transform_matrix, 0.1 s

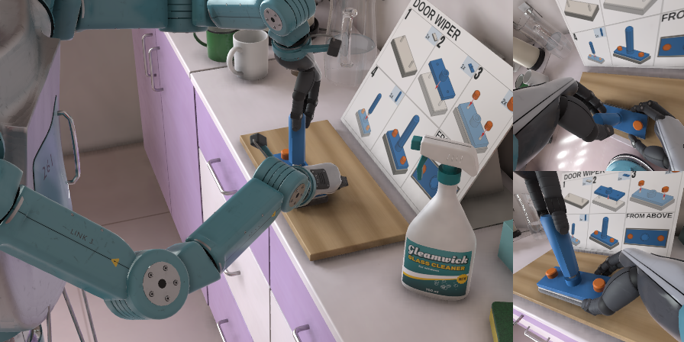R 541 165 841, -21 68 -71, 96 30 0, 53, tips 16 16 124, 22 81 125, 5 86 125. L 535 214 949, -13 -33 -93, -35 -87 36, 26, tips 15 -21 125, 21 -60 126, 4 -64 125. Base. Camera 431 -1081 1710, 2 83 -55, 100 -3 -2
right matrix: -0.210 0.955 -0.208 0.541 0.676 0.296 0.675 0.165 0.707 0.001 -0.708 0.841; gripper: 0.053; thumb: 0.016 0.016 0.124; index: 0.022 0.081 0.125; middle: 0.005 0.086 0.125
left matrix: 0.929 -0.348 -0.130 0.535 -0.371 -0.868 -0.331 0.214 0.002 0.355 -0.935 0.949; gripper: 0.026; thumb: 0.015 -0.021 0.125; index: 0.021 -0.060 0.126; middle: 0.004 -0.064 0.125
base: 0.000 0.000 0.000

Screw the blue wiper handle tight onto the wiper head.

right matrix: -0.212 0.955 -0.207 0.541 0.675 0.297 0.675 0.165 0.706 0.003 -0.708 0.841; gripper: 0.039; thumb: 0.016 0.033 0.121; index: 0.021 0.069 0.124; middle: 0.004 0.079 0.125
left matrix: 0.927 -0.351 -0.133 0.534 -0.375 -0.864 -0.334 0.214 0.003 0.360 -0.933 0.949; gripper: 0.010; thumb: 0.016 -0.038 0.121; index: 0.020 -0.051 0.122; middle: 0.004 -0.058 0.123
